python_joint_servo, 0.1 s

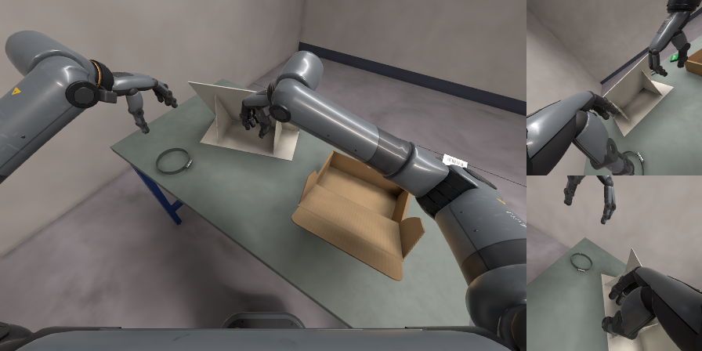R joints 54 37 -46 107 52 -70 24, 600 21 267, 4 5 -100, 72 69 7, 32, tips 17 22 124, 26 71 124, 6 71 125, -15 71 121. L joints 23 72 -10 121 70 -66 17, 582 270 329, 13 -6 -99, -89 43 -14, 85, tips 16 4 123, 28 -97 125, 6 -97 125, -17 -98 121. Torso joints 691. Base. Head 0 52. Camera 126 0 659, 61 0 -79, 0 -100 0
right.servo_j([0.940, 0.644, -0.809, 1.859, 0.908, -1.227, 0.421])
right.gripper.move(0.032)
right.move_thumb(0.017, 0.022, 0.124)
right.move_index(0.026, 0.071, 0.124)
right.move_middle(0.006, 0.071, 0.125)
right.move_ring(-0.015, 0.071, 0.121)
left.servo_j([0.409, 1.254, -0.174, 2.117, 1.221, -1.146, 0.302])
left.gripper.move(0.085)
left.move_thumb(0.016, 0.004, 0.123)
left.move_index(0.028, -0.097, 0.125)
left.move_middle(0.006, -0.097, 0.125)
left.move_ring(-0.017, -0.098, 0.121)
torso.move(0.691)
base.move(0.000, 0.000, 0.000)
head.move(-0.001, 0.908)

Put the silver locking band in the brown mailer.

right.servo_j([0.939, 0.645, -0.808, 1.862, 0.907, -1.227, 0.422])
right.move_index(0.025, 0.071, 0.125)
right.move_ring(-0.014, 0.071, 0.121)
left.servo_j([0.408, 1.255, -0.174, 2.119, 1.221, -1.146, 0.303])
left.move_thumb(0.017, 0.004, 0.123)
left.move_index(0.028, -0.098, 0.125)
left.move_ring(-0.018, -0.097, 0.121)
base.move(0.000, 0.000, 0.123)
